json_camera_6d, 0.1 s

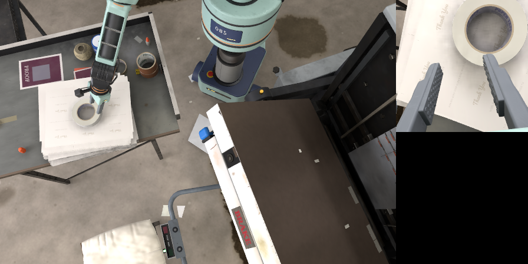R -412 -98 1313, -37 51 78, -58 -78 23, 44. Camera 1381, 0 -28 -96
{"arm": {"position": [-0.412, -0.098, 1.313], "rotation": [-0.723, 0.370, -0.583, -0.585, -0.778, 0.231], "gripper": 0.044}}

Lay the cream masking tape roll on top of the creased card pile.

{"arm": {"position": [-0.394, -0.121, 1.282], "rotation": [-0.724, 0.374, -0.579, -0.586, -0.777, 0.231], "gripper": 0.044}}
